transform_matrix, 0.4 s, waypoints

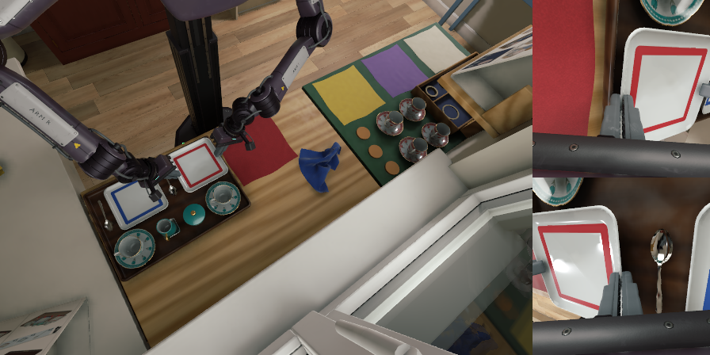R 335 -304 48, -1 47 -88, 1 -88 -47, 2. L 332 -139 47, 1 -47 -88, 1 -88 47, 3. Base. Camera 713 -294 886, -24 28 -93, 54 84 12
right matrix: 1.000 0.010 -0.006 0.335 0.012 -0.880 0.475 -0.304 0.000 -0.475 -0.880 0.048; gripper: 0.002
left matrix: 1.000 0.008 0.005 0.332 0.009 -0.883 -0.470 -0.139 0.001 0.470 -0.883 0.047; gripper: 0.003
base: 0.000 0.000 0.000

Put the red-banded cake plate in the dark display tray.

right matrix: 1.000 0.010 -0.004 0.335 0.011 -0.883 0.469 -0.321 0.001 -0.469 -0.883 0.048; gripper: 0.000
left matrix: 1.000 0.005 0.004 0.332 0.007 -0.884 -0.468 -0.157 0.001 0.468 -0.884 0.047; gripper: 0.000
